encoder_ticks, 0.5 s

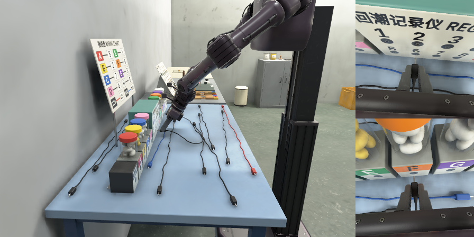R joints 38 47 -77 82 -17 -36 -89, 552 -241 43, 55 0 -84, 0 -100 0, 13. L joints 54 20 -99 73 -26 -48 -60, 550 47 46, 55 1 -84, 1 -100 0, 13. Torso joints 914. Base. Camera 407 1150 462, 6 -95 -31, -100 -6 0
2477,2577,1167,2983,1858,1642,1035,13,2665,2275,918,2884,1747,1504,1361,13,914,0,0,2048

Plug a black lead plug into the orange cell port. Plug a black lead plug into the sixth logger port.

2487,2561,1172,2955,1847,1651,1033,0,2669,2263,924,2854,1743,1523,1354,0,914,0,0,2048
